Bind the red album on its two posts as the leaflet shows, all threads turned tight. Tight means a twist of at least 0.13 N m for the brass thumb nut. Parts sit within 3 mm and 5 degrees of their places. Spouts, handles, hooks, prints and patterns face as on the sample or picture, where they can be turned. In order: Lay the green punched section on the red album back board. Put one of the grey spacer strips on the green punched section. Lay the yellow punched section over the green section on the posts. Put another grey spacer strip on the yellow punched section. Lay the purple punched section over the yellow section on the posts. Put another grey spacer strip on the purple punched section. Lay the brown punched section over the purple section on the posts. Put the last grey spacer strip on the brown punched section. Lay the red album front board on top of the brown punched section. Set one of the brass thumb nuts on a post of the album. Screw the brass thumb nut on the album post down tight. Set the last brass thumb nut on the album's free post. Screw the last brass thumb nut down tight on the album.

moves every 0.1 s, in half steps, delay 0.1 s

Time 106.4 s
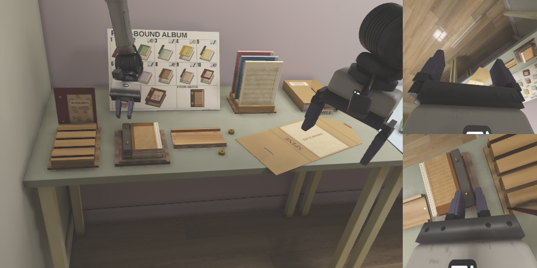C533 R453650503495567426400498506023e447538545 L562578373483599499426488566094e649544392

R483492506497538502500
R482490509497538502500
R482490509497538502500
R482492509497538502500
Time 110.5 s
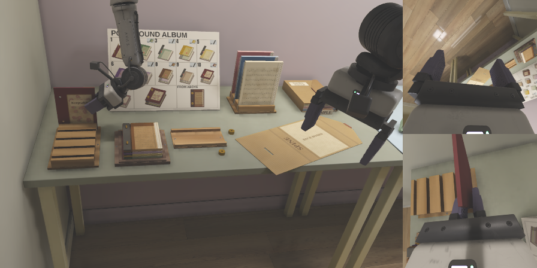C533 R425650512420559486483500599013e452546545 L562578373483599499426488566094e649544392

R501500502500500500497
hold
R500500500
hold
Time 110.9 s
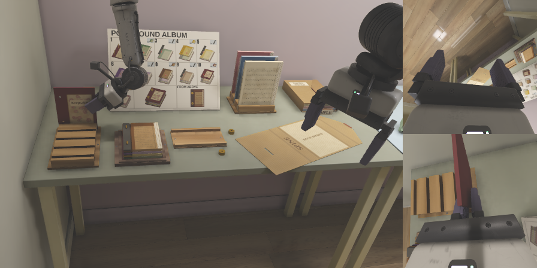C533 R425650512420559486483500599009e452546545 L562578373483599499426488566094e649544392

R500500500500500500497
R500496500
R506482501
R514466503
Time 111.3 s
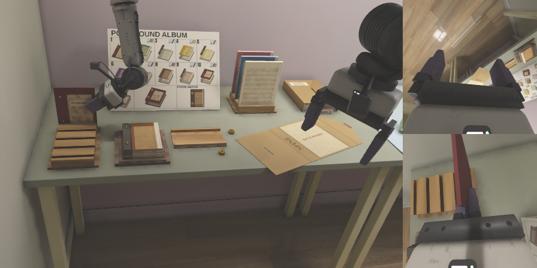C533 R425649512420559486483500598003e452545546 L562578373483599499426488566094e649544392

R529458505500500500504
R543456508
R564450511
R582442516
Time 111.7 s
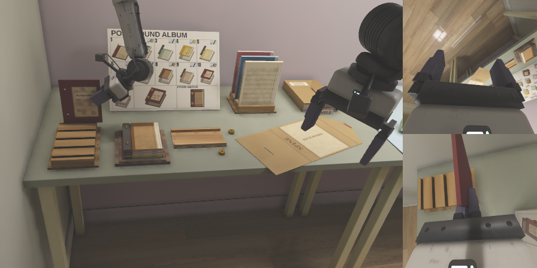C533 R430642513420559486483500599003e450541549 L562578373483599499426488566094e649544392

R595438517e493478519
R594440515497500499500
R583454503486500497500
R569472496475502495500
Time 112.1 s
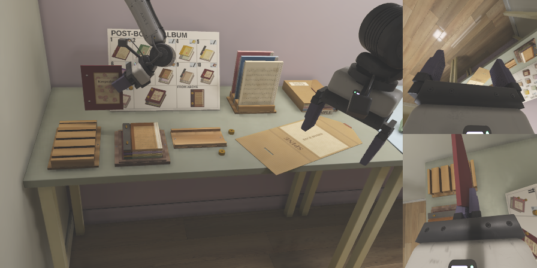C533 R450628516421559485483502599003e449536554 L562578373483599499426488566094e649544392

R549490487467502493500
R530502480463504491500
R519510478462504489500
R521512477462504489500
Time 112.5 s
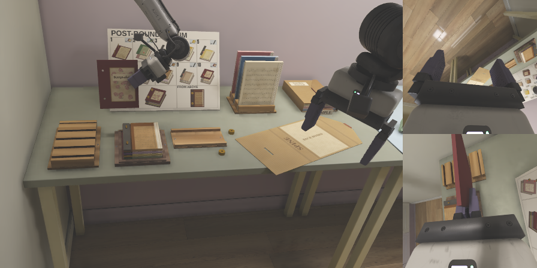C533 R459627513424559473486526596003e451538555 L562578373483599499426488566094e649544392

R522510479462502489500
R522510479462504489500
R519510478462504489500
R521510477460504490500
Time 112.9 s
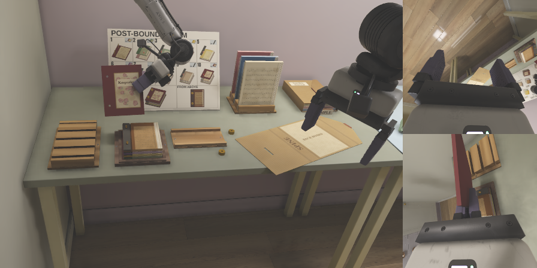C533 R464629509427556459492551585003e454541556 L562578373483599499426488566094e649544392

R520512480461504492500
R520516480463504491500
R520522480462502489500
R520524480462502489500
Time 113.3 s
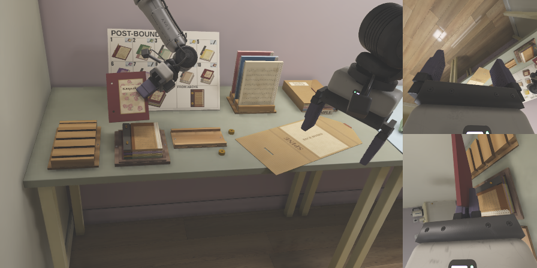C533 R468632504430547447498573568003e458547556 L562578373483599499426488566094e649544392

R520526480462504489500e529538486
R522528479462504489500
R519530478460504490500
R520530482462504489500
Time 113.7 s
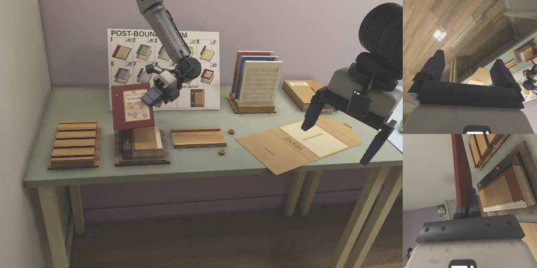C533 R472638500432537437506589545003e465555553 L562578373483599499426488566094e649544392

R521528481462504489500
R520528480463504491500
R518530481463504491500
R518530484467504490500
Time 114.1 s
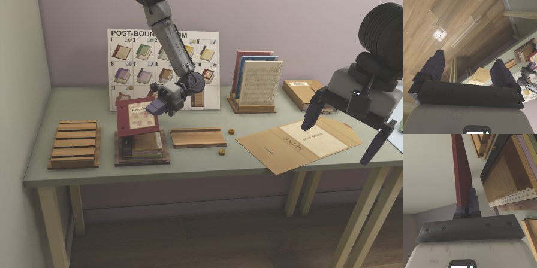C533 R476644496432523430513597520003e474563549 L562578373483599499426488566094e649544392

R512532490476502492500
R507532493485502495500
R502520496
hold
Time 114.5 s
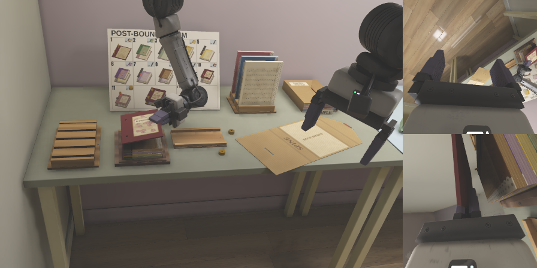C533 R478649494432515428518598504003e481568546 L562578373483599499426488566094e649544392

R498500501500500500500
hold
hold
hold
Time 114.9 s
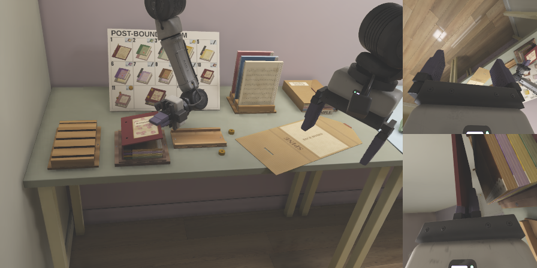C533 R478650493432515428518598504003e482569545 L562578373483599499426488566094e649544392

hold
R500506500
R500514500
R500516500
R500512500
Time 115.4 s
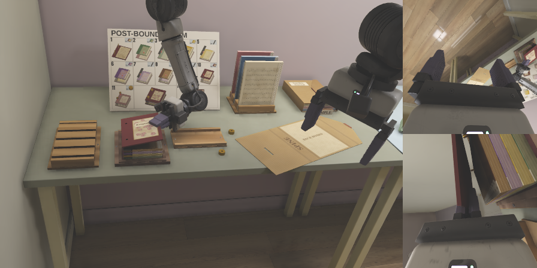C533 R478653494432515428518598503003e484570544 L562578373483599499426488566094e649544392

R500510500
R500510500
hold
hold
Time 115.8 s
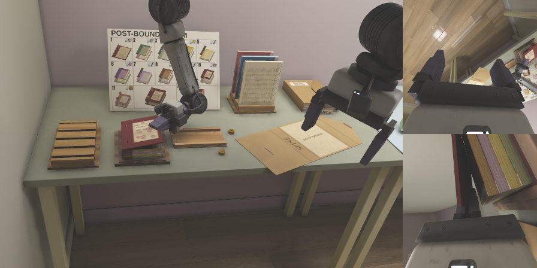C533 R478654494432515428518598503003e485571543 L562578373483599499426488566094e649544392

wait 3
R500500500500500500510
R500500500500500500509
hold
hold
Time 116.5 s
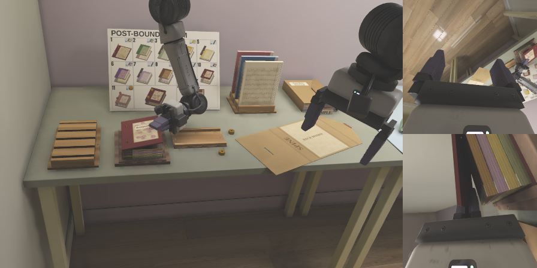C533 R478654494432515428518598503011e485571543 L562578373483599499426488566094e649544392

hold
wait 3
R514500503
R528500506
R540502507
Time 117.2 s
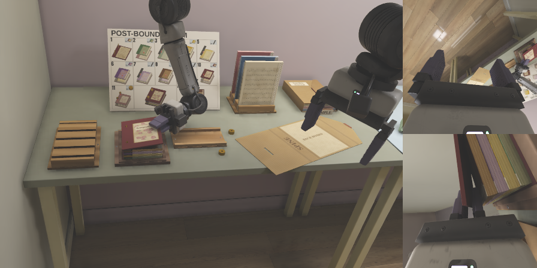C533 R479654494432515428518598503012e486571543 L562578373483599499426488566094e649544392

R538500506
R535492506
R536482508500500500522
R543468510505500497500
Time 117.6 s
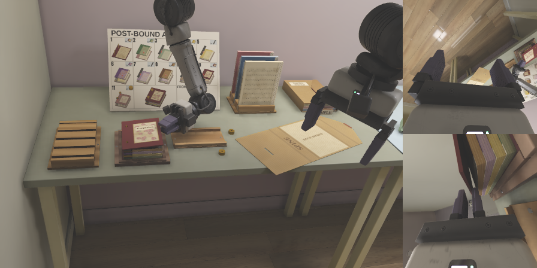C533 R487654495432515428518598503012e489572544 L562578373483599499426488566094e649544392

R550462515513498491500e473478527
R551480519521496484500
R549504520527494480500
R551518524531494478500
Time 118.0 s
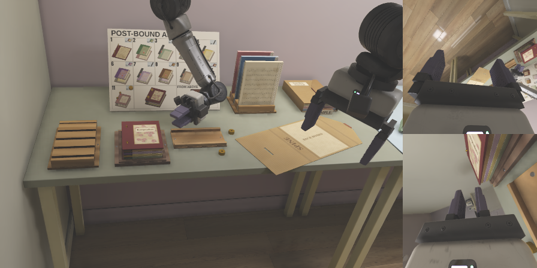C533 R496648498434525429524596512027e485569549 L562578373483599499426488566094e649544392

R552520525532494476500
R552520525532494476500
R551520524531494475500
R551518524533494474500
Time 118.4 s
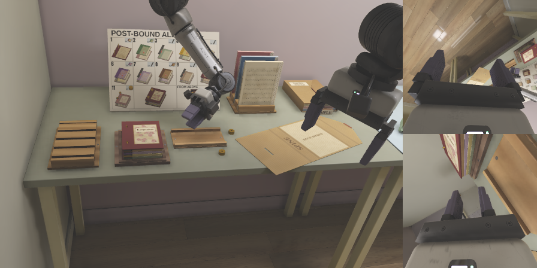C533 R508652503444554437540584536034e484566554 L562578373483599499426488566094e649544392

R551518527534494475500
R552518525532492476500
R552518525532494476500e495500496
R552518525532494476500e495502492
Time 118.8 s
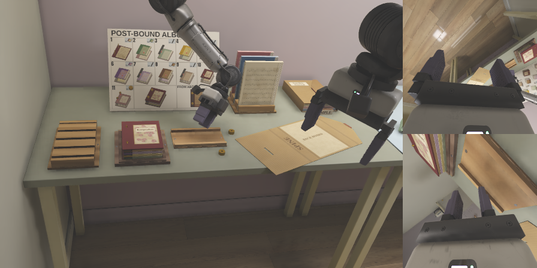C533 R519656509458576449550566556034e483565555 L562578373483599499426488566094e649544392

R552516525532494476500
R555516529532494476500
R555516529533494474500
R554516527533494474500
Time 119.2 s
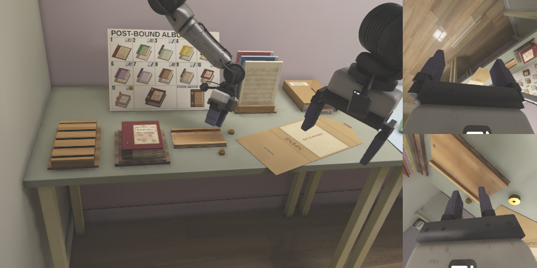C533 R530660514474591467557542571034e483566553 L562578373483599499426488566094e649544392

R552514528532494476500
R552514528532494476500
R549512528531494478500
R539510520526496481500
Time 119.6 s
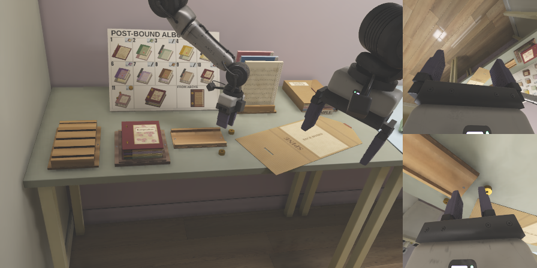C533 R541663520492599489558514580034e484568550 L562578373483599499426488566094e649544392

R529506515517498486500
R514504507510498493500
R506500506
hold
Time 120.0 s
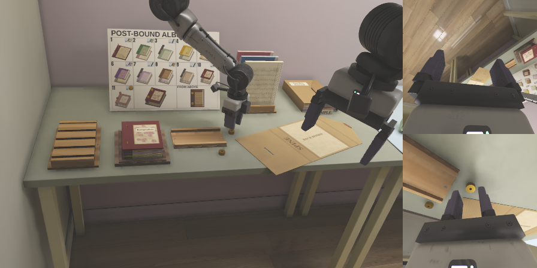C533 R546664523500600500557500582034e485569548 L562578373483599499426488566094e649544392

hold
hold
hold
R500518500e504506488
R500532500
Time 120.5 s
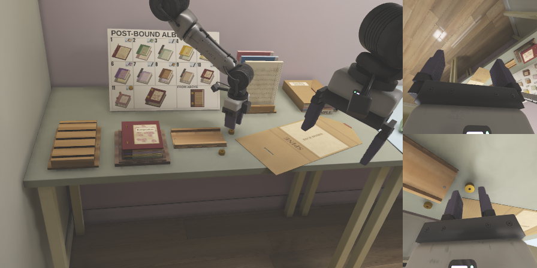C533 R546664523500600500557500582034e485570547 L562578373483599499426488566094e649544392

R501532497
R499522498
R499518498
R499516498500500500482
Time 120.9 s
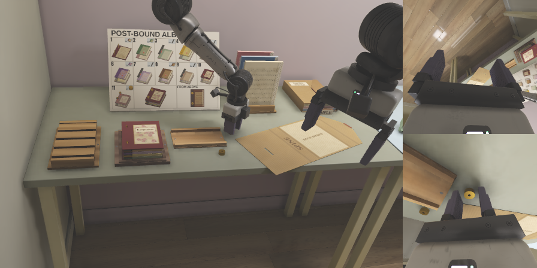C533 R546669523500600500557500582034e487571546 L562578373483599499426488566094e649544392

R500510500
hold
hold
R502500499
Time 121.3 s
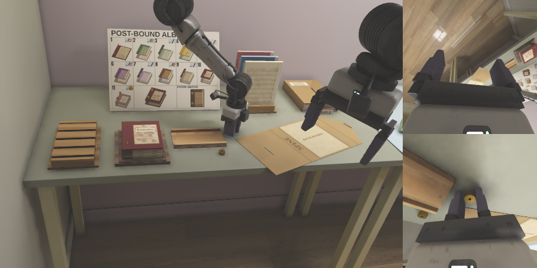C533 R546672523499600500557500582020e488572545 L562578373483599499426488566094e649544392

hold
hold
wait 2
R498480501500500500506
R493458497
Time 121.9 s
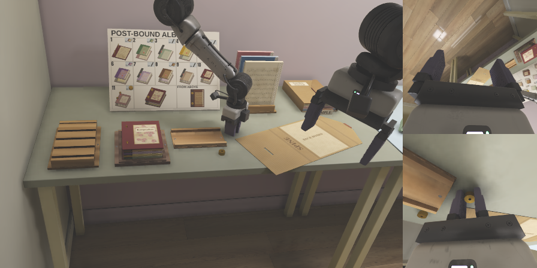C533 R546671523500600500557500582019e489572545 L562578373483599499426488566094e649544392

R473450489500502500500
R453454476500504500500
R430460462500506500500
R413464454500508500500
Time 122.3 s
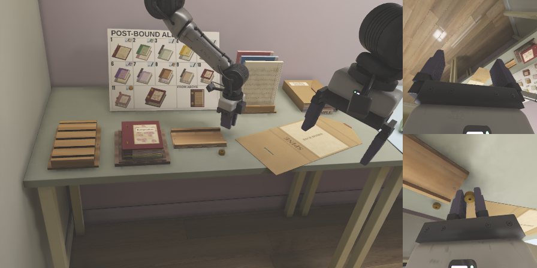C533 R539662519500600500559500581019e481568547 L562578373483599499426488566094e649544392

R405468450500508500500
R402468449500508500500e430458481
R402472449500508500500
R401476448500510500500
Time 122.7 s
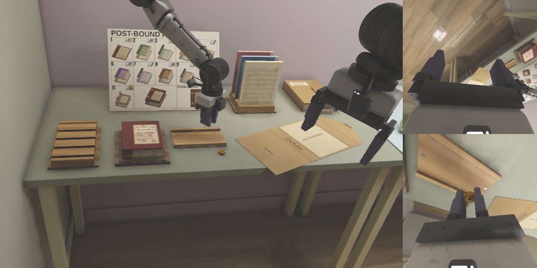C533 R520655509500600500563500577019e467560545 L562578373483599499426488566094e649544392

R402480449500510500500
R401482448500508500500
R398486447500508500500
R398490447500508500500
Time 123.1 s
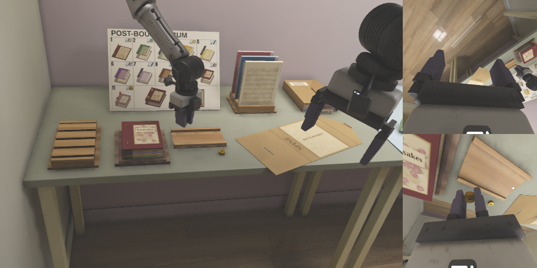C533 R497650497500600500569500573019e454550540 L562578373483599499426488566094e649544392

R400496449500508500500
R401500448500508500500
R401502448500508500500
R402504449500508500500
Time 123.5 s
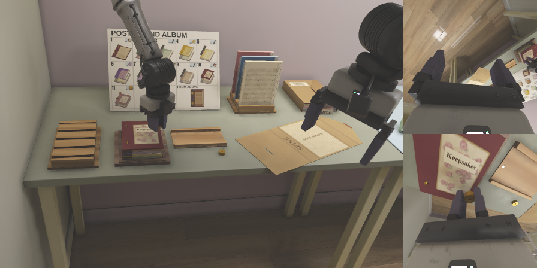C533 R477650486500600500573500569019e448545535 L562578373483599499426488566094e649544392

R414506456498508501500
R434510464498506501500
R457518478501504502500
R473522484e501508476
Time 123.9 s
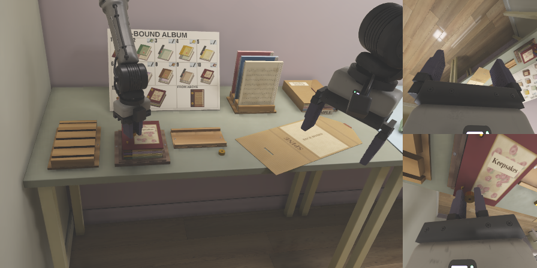C533 R463652479500600500575500566019e447544531 L562578373483599499426488566094e649544392

R488516493
hold
hold
hold
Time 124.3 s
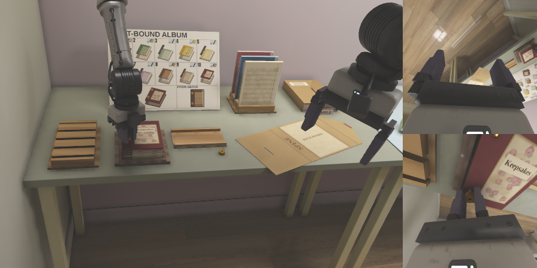C533 R461654478499600500576500565019e447545528 L562578373483599499426488566094e649544392

hold
R498500501500456500500
R498502501500412500500
R499502498500390500500
R500502500502390499500
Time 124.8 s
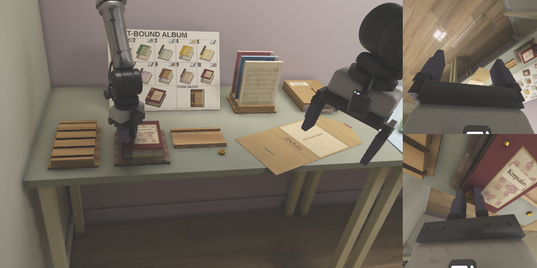C533 R460655478499600500545500589019e445543525 L562578373483599499426488566094e649544392

R500500500502388499500
R500500500502390499500
R500500500500388500500e487482465
R500502500500388500500
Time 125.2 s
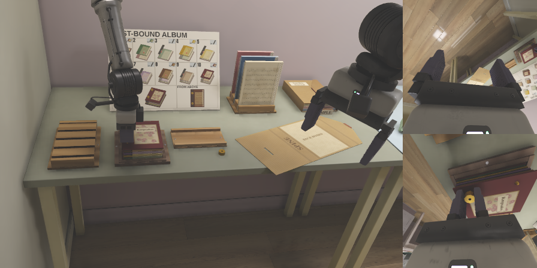C533 R461655478500600500469499595019e443540519 L562578373483599499426488566094e649544392

R498500501500388500500
R500502500502388499500
R500502500502388499500
R499500498502388499500
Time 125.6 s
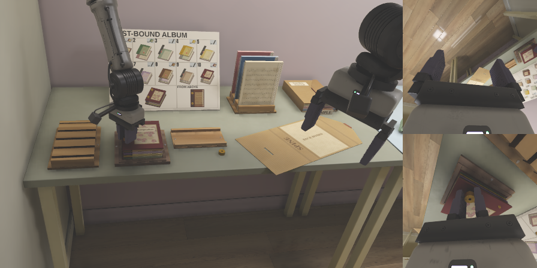C533 R461655478500600500410500544019e441537511 L562578373483599499426488566094e649544392

R500500500500390500500
R500500500500390500500
R501502502502390499500
R500502500502396499500
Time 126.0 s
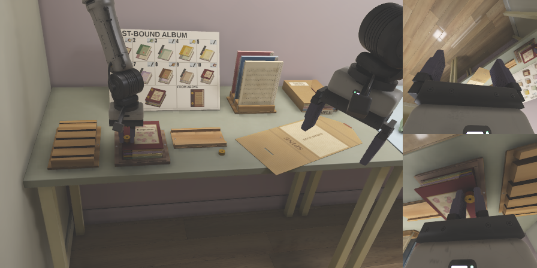C533 R461655478500600500405500468019e440533501 L562578373483599499426488566094e649544392

R499504498500432500500
R500506500500472500500
R499508503
R500508500
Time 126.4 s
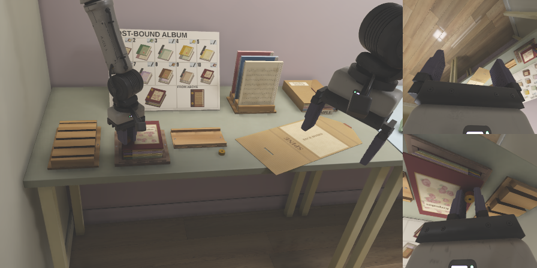C533 R460656478500600500425500433019e441532496 L562578373483599499426488566094e649544392

R500506500
hold
hold
R500502500500546500504
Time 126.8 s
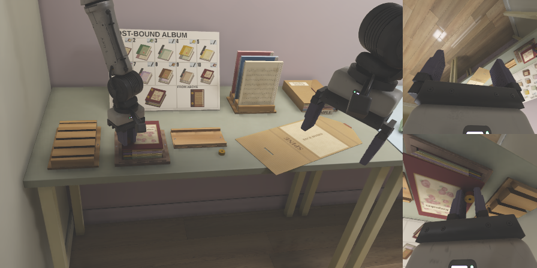C533 R460657478500600500425500433019e442533495 L562578373483599499426488566094e649544392

R500502500500594500500
R501502502498618501500
R501502502498620501500
R501504502500618500500
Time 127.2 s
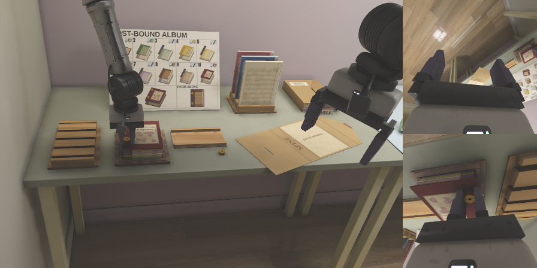C533 R460657478500600500400500499019e441536506 L562578373483599499426488566094e649544392

R500504500500620500500
R500502500500620500500
R501502502500620500500
R501502502500620500500
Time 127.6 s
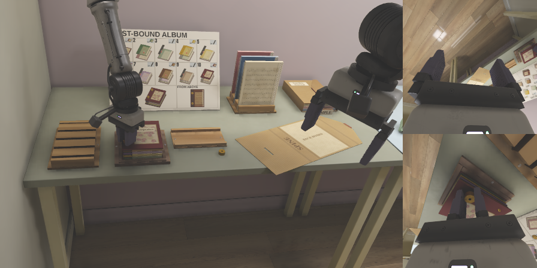C533 R460657478500600500432500573019e443540516 L562578373483599499426488566094e649544392

R503504501500620500500
R501502502500620500500
R500502500500618500500
R500504500500620500500
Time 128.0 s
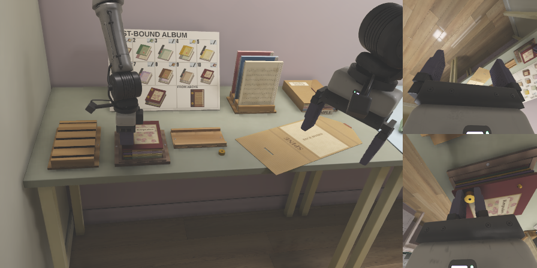C533 R460657478500600500509500600019e446544523 L562578373483599499426488566094e649544392

R500504500500618500500
R503502501500618500500e516518521
R503502501500618500500
R503504501500618500500
